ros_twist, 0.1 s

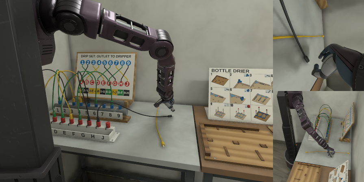R 422 -561 44, 12 -55 -83, 98 22 0, 12, tips 15 22 90, 14 56 91, 6 36 63, -8 33 55, -18 33 50. Base. Camera -514 -352 420, 96 -1 -27, -1 -100 -1

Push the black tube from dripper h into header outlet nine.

twist: {linear: {x: 0.005, y: 0.026, z: -0.140}, angular: {x: 0.01, y: 0.00, z: 0.18}}
gripper: {position: 0.012}
thumb: {thumb_x: 0.000, thumb_y: 0.000, thumb_z: 0.000}
index: {index_x: 0.000, index_y: 0.000, index_z: 0.000}
middle: {middle_x: 0.000, middle_y: 0.000, middle_z: 0.000}
ring: {ring_x: 0.000, ring_y: 0.000, ring_z: 0.000}
little: {little_x: 0.000, little_y: 0.000, little_z: 0.000}
cmd_vel: {linear: {x: 0.000, y: 0.000}, angular: {z: 0.00}}
